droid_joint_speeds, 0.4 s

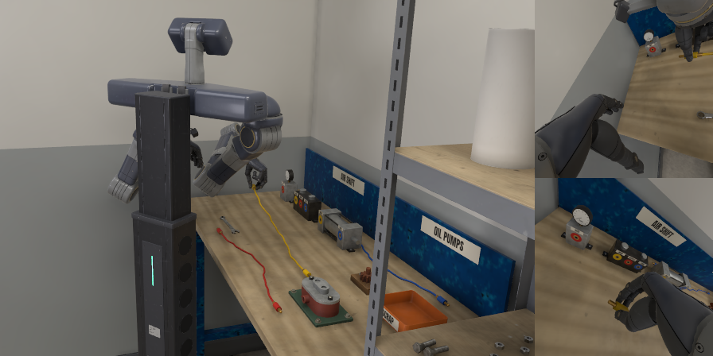R joints -74 52 51 74 -71 -98 71, 463 48 126, -3 10 -99, 57 -81 -10, 9, tips 15 34 124, 24 57 126, 6 58 125, -10 41 57, -21 40 53. L joints 92 29 -73 136 35 -101 9, 357 281 182, 0 0 -100, -100 0 0, 96, tips 15 12 123, 21 -106 124, 4 -106 125, -13 -107 122, -28 -104 102. Torso joints 656. Base. Camera -1256 -1029 745, 83 49 -28, 52 -86 3

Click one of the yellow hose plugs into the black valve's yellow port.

[0.24, 0.37, 0.27, -0.21, -0.05, -0.26, 0.85, 1.00, 0.000, 0.000, 0.000, 0.000, 0.000, 0.000, 0.000, 0.000, 0.000, -0.002, 0.002, -0.003, 0.000, 0.000, 0.000, 0.01, -0.01, -0.01, 0.01, 0.00, 0.00, -0.01, 0.00, 0.000, 0.000, 0.000, 0.000, 0.000, 0.000, 0.000, 0.000, 0.000, 0.000, 0.000, 0.000, 0.000, 0.000, 0.000, 0.001, 0.000, 0.000, 0.000]
